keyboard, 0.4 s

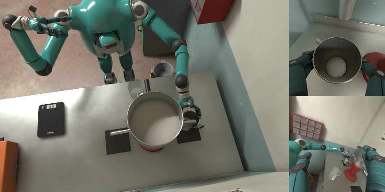R -377 723 632, 100 7 -1, 1 -39 -92, 126, tips 0 -75 146, 12 74 147, -12 74 147. L 245 1121 291, 25 65 -72, -94 -1 -33, 92, tips 0 56 145, 12 -54 147, -12 -52 147. Camera 1252, -1 93 36, 100 1 0

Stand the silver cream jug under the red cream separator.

L> d5 f13 s20 x15
